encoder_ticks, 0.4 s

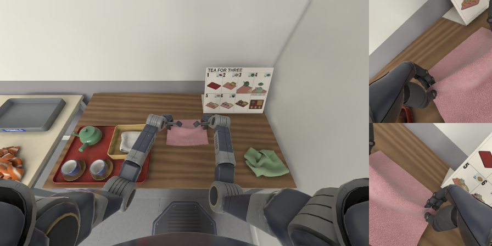R joints -34 25 42 67 -4 -51 -15, 579 -122 51, -1 6 -100, 99 12 0, 1, tips 16 42 122, 24 59 124, 5 58 123, -10 43 56, -22 42 51. L joints 1 23 -20 65 3 -50 13, 580 89 51, -1 -6 -100, -99 12 0, 2, tips 16 -41 123, 24 -58 125, 5 -58 124, -10 -43 56, -22 -42 51. Torso joints 715. Base. Head 0 54. Camera 106 0 766, 58 0 -82, 0 -100 0
1663,2335,2525,2810,1998,1470,1879,1,16,42,122,24,59,124,5,58,123,-10,43,56,-22,42,51,2061,2313,1823,2790,2086,1477,2193,2,16,-41,123,24,-58,125,5,-58,124,-10,-43,56,-22,-42,51,715,0,0,2048,2047,2668

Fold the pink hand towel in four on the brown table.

1660,2347,2516,2878,1988,1392,1889,0,18,63,112,22,47,120,5,48,119,-10,43,56,-21,41,51,2066,2320,1828,2862,2091,1397,2187,0,19,-65,112,21,-46,120,5,-47,119,-10,-43,56,-21,-41,52,715,0,0,2048,2047,2668
